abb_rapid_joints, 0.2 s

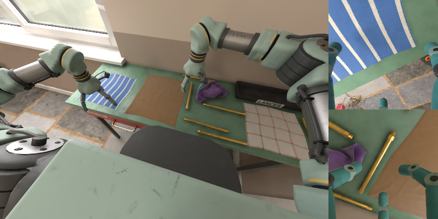R joints 98 9 -96 80 -115 105 128, 525 12 845, 0 0 -100, 0 100 0, 66, tips 0 -48 147, 33 19 147, -33 19 147. L joints 37 83 -36 120 -133 115 -94, 347 446 790, 0 0 -100, 0 -100 0, 142, tips 0 82 147, 71 -41 147, -71 -41 147. Torso joints 223. Base. Head 16 56. Camera 93 22 1247, 53 16 -83, 28 -96 0
T_ROB_R: MoveAbsJ [97.8,8.7,-95.9,80.2,-114.6,104.8,127.9], vmax, fine, tool0;
T_ROB_R: g_MoveTo 66.5;
T_ROB_R: Set_thumb [0.0,-48.4,146.8];
T_ROB_R: Set_index [32.7,18.8,146.9];
T_ROB_R: Set_middle [-32.7,18.8,146.9];
T_ROB_L: MoveAbsJ [37.1,82.8,-36.2,120.3,-132.5,114.9,-93.6], vmax, fine, tool0;
T_ROB_L: g_MoveTo 142.1;
T_ROB_L: Set_thumb [0.0,82.0,146.6];
T_ROB_L: Set_index [71.1,-41.0,146.5];
T_ROB_L: Set_middle [-71.1,-41.0,146.5];
Set_torso [223.3];
Set_base [0.0,0.0,0.0];
Set_head [16.3,56.0];

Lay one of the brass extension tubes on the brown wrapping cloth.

T_ROB_R: MoveAbsJ [96.9,8.4,-96.4,78.3,-114.9,104.0,126.7], vmax, fine, tool0;
T_ROB_R: g_MoveTo 50.0;
T_ROB_R: Set_thumb [0.0,-36.4,146.8];
T_ROB_R: Set_index [27.7,15.8,146.9];
T_ROB_R: Set_middle [-27.7,15.8,146.9];
Set_base [0.0,-0.1,0.0];
